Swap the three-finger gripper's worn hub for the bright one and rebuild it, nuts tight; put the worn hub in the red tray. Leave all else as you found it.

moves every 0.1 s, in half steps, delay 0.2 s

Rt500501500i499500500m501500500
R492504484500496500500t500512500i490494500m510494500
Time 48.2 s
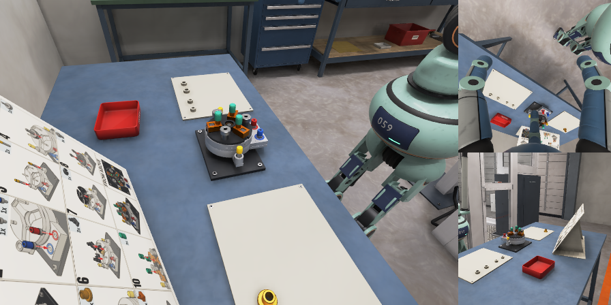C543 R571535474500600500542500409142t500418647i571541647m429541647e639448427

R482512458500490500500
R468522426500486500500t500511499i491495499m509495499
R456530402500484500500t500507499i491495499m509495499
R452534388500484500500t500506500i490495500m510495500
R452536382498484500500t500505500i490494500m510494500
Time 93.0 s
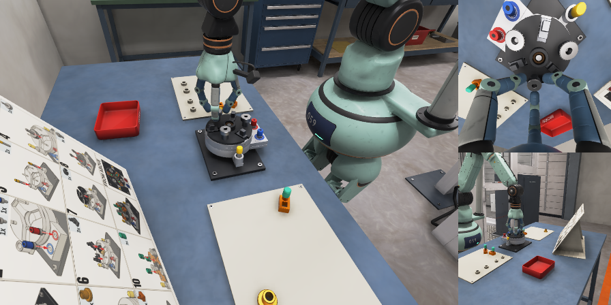C543 R501582380500600500406500465032t500476647i520512646m479512647e558458403

R500500500500618500500
R500500500500620500500
R500500500500620502500
R500500500500620502500
R500500500500618500500
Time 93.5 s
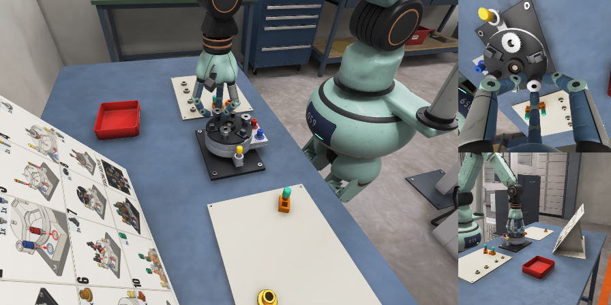C543 R501582380500600500428500569032t500476647i520512646m479512647e558459403

R500500500500618500500
R500500500500616500500
R500500500500616500500
R500500500500610500500
R500500500500570500500
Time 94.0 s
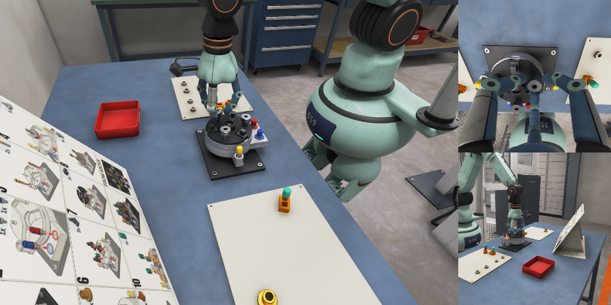C543 R501582380500600500530500595032t500476647i520512646m479512647e558458403

hold
hold
hold
Rt500505500i496498500m504497500
R500500500500498500500
R500500500500496500500t500505500i496497500m505497500
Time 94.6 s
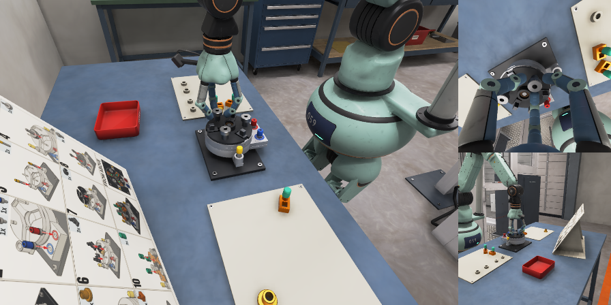C543 R501582380500600500566500575032t500476647i520512646m479512647e558459404

R500500500500496500500t500505500i496497500m505498500
R500500500500496500500t500505500i496497500m502499500
R500500500500488500500t500501499i499499499m502499499
R500500500500450500500t500506496i492495495m510494495
R500500500500406500500t500512494i485491491m517491491
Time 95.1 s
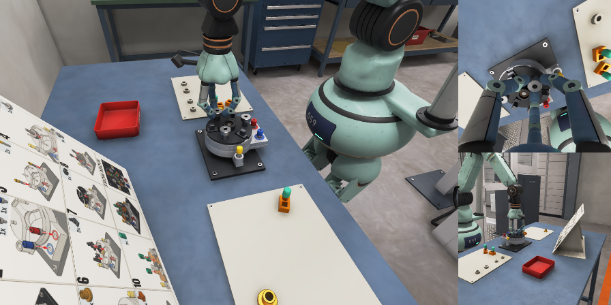C543 R501582380500600500563500578022t500482647i516509647m483510647e558459404

R500500500500386500500t500512494
R500498500500382500500t500513494i484490491m518491490
R500498500500382500500t500515493i483489490m520490489
R500498500500380500500i482489489m521490488
R500498500500380500500
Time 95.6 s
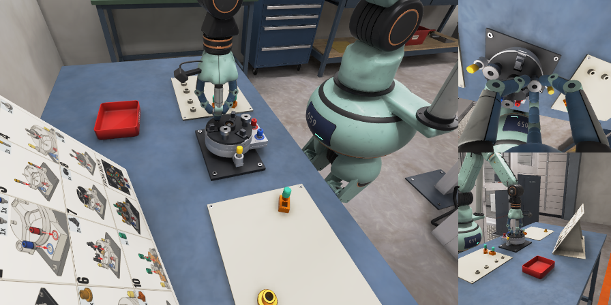C543 R501582380500600500478500598019t500483646i514509646m484508646e558459403

R500498502500380500500t500515492
R500498502500382500500
R500498500500380500500
R498498500500382500500
R498498502500382500500
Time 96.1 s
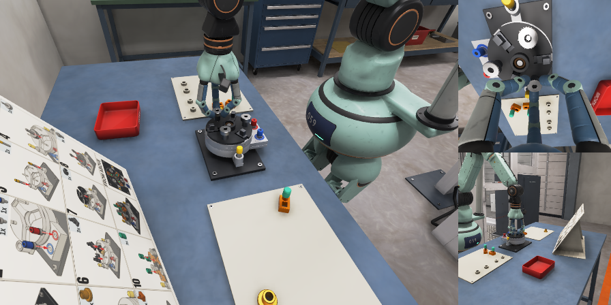C543 R501582380500600500403500523018t500483646i515509646m484508646e558458403

R498498502500382500500
R498498500500382500500
R498498500500384500500
R498498500500382500500
R498498500500380500500
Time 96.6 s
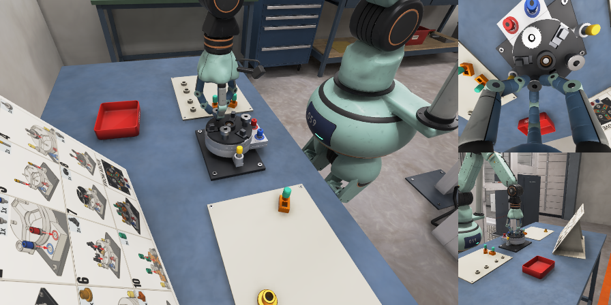C543 R501582380500600500436500423018t500483646i515509646m484508646e558458404

R498498500500382500500
R498498500500382500500i482488489m521491488
R498498500500384500500
R498498500500382500500
R500498498500382500500
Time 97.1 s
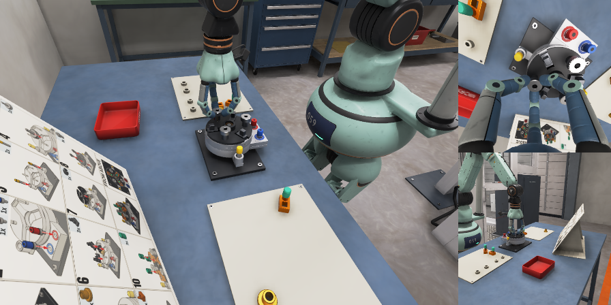C543 R501582380500600500541500409018t500483646i515508646m485508646e558458404

R500498498500380500500
R500498500500388502500
R500498500500432502500
R500498500500476500500
Rt500512494i483491490m517491490
